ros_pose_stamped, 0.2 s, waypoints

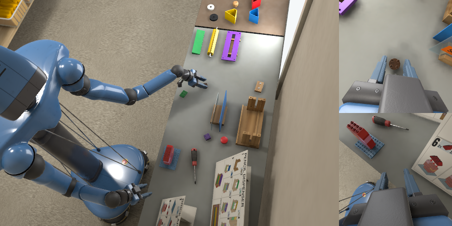R 488 -80 117, 41 54 -73, 80 -60 1, 42. L 547 667 44, 62 28 -74, 41 -91 0, 43. Base. Camera 937 -318 1779, -27 37 -89, 92 36 -13
right_pose: {position: {x: 0.4877, y: -0.0804, z: 0.1169}, orientation: {x: -0.832, y: -0.418, z: -0.328, w: 0.162}}
right_gripper: {position: 0.0415}
left_pose: {position: {x: 0.5469, y: 0.6669, z: 0.0440}, orientation: {x: -0.910, y: -0.198, z: -0.356, w: 0.076}}
left_gripper: {position: 0.0432}
base: {forward: 0.0000, left: 0.0000, turn_left: 0.000}

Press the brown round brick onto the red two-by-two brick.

right_pose: {position: {x: 0.4878, y: -0.0805, z: 0.1169}, orientation: {x: -0.832, y: -0.418, z: -0.328, w: 0.162}}
left_pose: {position: {x: 0.5516, y: 0.6682, z: 0.0278}, orientation: {x: -0.910, y: -0.198, z: -0.356, w: 0.076}}
